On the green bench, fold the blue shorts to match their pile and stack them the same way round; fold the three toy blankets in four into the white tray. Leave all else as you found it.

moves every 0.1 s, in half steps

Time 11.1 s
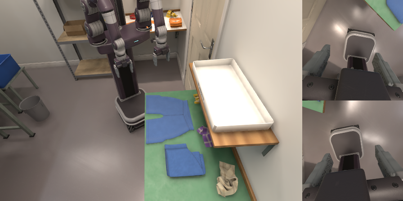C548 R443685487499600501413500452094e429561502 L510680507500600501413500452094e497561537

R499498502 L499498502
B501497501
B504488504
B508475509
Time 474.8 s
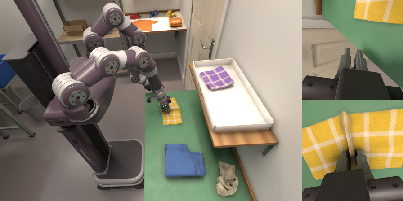C548 R515725428526596503512500401020e480605409 L508714473577563510438578492013e474609471

hold
hold
hold
R498502496500500500494
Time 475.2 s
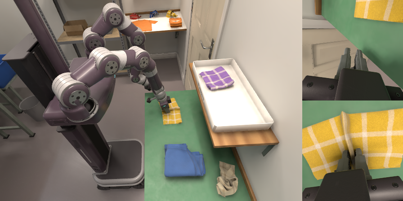C548 R515725428526596503512500401016e480605409 L508714473577563510438578492013e474609471

hold
hold
hold
R497502498502500501497
R497502498502500501505
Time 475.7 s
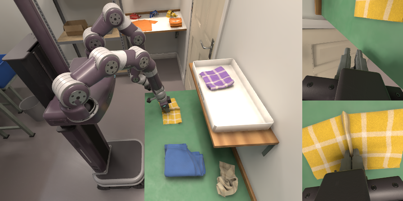C548 R515725428526596503512500401006e480605408 L508714473577563510438578492013e474609471

R498502496500500500500
hold
R497502498500500500490
hold
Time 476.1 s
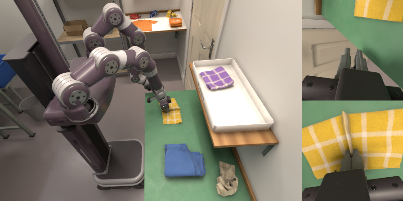C548 R515725428526597503512500401005e480605408 L508714473577563510438578492013e474609471

R498502496
hold
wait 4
R498494496
R498486496
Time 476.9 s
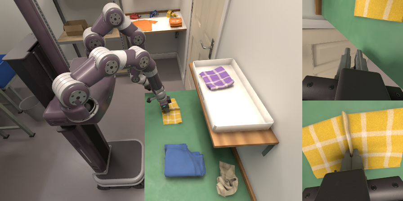C548 R515724428526597503512500401005e480604408 L508714473577563510438578492013e474609471

R498478499
R497472498
R498470499
R498470496
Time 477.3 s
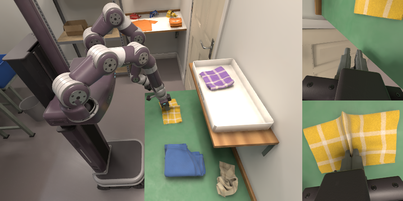C548 R515719428526597503512500401005e480599408 L508714473577563510438578492013e474609471

R498470496
R498472496
R497482498
hold
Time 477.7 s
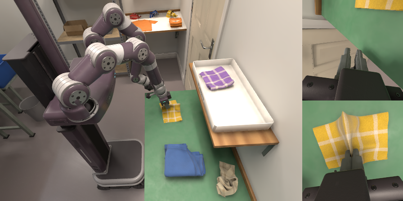C548 R515714428526597503512500401005e479594408 L508714473577563510438578492013e474609471

hold
hold
hold
Re503498502 Le497498498
R499490497e503492502 L498490499e497492498
